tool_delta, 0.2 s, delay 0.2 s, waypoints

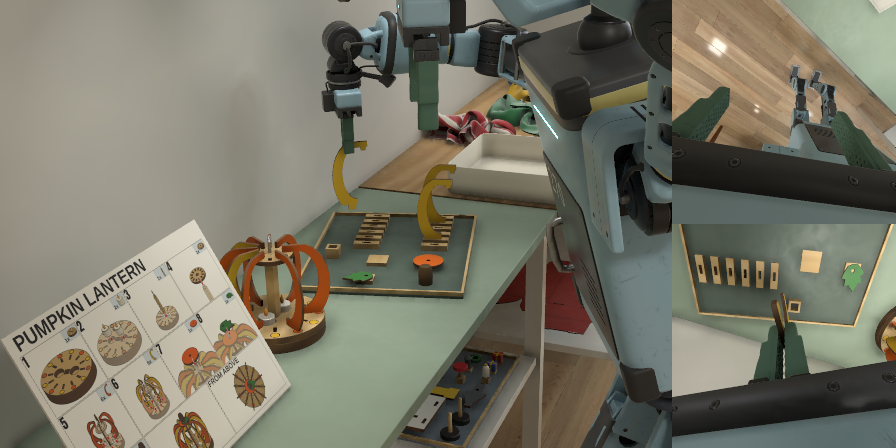R -3 580 1914, 1 100 0, 13 0 -99, 5. L 82 281 1074, 0 100 0, 0 0 100, 110. Base. Camera 812, -2 36 93, 100 5 0

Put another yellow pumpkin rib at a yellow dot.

R458595469500500464495 L500499499500500500500 B500500500
